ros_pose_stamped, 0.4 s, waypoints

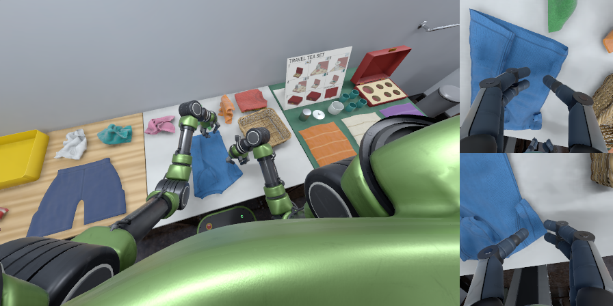R 379 -138 863, 0 0 -100, -10 -99 0, 24, tips 0 -21 145, 12 20 147, -12 20 146. L 586 -46 863, -1 1 -100, 26 -97 -1, 20, tips 0 19 146, 12 -18 147, -12 -18 147. Base. Camera 93 -18 1602, 42 -12 -90, -27 -96 0
right_pose: {position: {x: 0.3792, y: -0.1379, z: 0.8633}, orientation: {x: -0.999, y: 0.052, z: -0.002, w: 0.001}}
right_gripper: {position: 0.0239}
right_thumb: {thumb_x: 0.0000, thumb_y: -0.0212, thumb_z: 0.1454}
right_index: {index_x: 0.0115, index_y: 0.0200, index_z: 0.1469}
right_middle: {middle_x: -0.0115, middle_y: 0.0196, middle_z: 0.1464}
left_pose: {position: {x: 0.5863, y: -0.0460, z: 0.8631}, orientation: {x: -0.991, y: -0.131, z: 0.004, w: 0.005}}
left_gripper: {position: 0.0199}
left_thumb: {thumb_x: 0.0000, thumb_y: 0.0193, thumb_z: 0.1456}
left_index: {index_x: 0.0115, index_y: -0.0178, index_z: 0.1467}
left_middle: {middle_x: -0.0115, middle_y: -0.0177, middle_z: 0.1465}
base: {forward: 0.0000, left: 0.0000, turn_left: 0.000}

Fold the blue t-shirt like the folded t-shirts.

right_pose: {position: {x: 0.3482, y: -0.1259, z: 0.8335}, orientation: {x: -0.999, y: 0.043, z: -0.002, w: 0.001}}
right_gripper: {position: 0.0242}
right_thumb: {thumb_x: 0.0000, thumb_y: -0.0214, thumb_z: 0.1455}
right_index: {index_x: 0.0115, index_y: 0.0199, index_z: 0.1467}
right_middle: {middle_x: -0.0115, middle_y: 0.0194, middle_z: 0.1464}
left_pose: {position: {x: 0.6250, y: -0.0893, z: 0.8264}, orientation: {x: -0.991, y: -0.132, z: 0.001, w: 0.003}}
left_gripper: {position: 0.0197}
left_thumb: {thumb_x: 0.0000, thumb_y: 0.0189, thumb_z: 0.1452}
left_index: {index_x: 0.0115, index_y: -0.0182, index_z: 0.1468}
left_middle: {middle_x: -0.0115, middle_y: -0.0181, middle_z: 0.1466}
base: {forward: 0.0000, left: -0.0001, turn_left: 0.000}
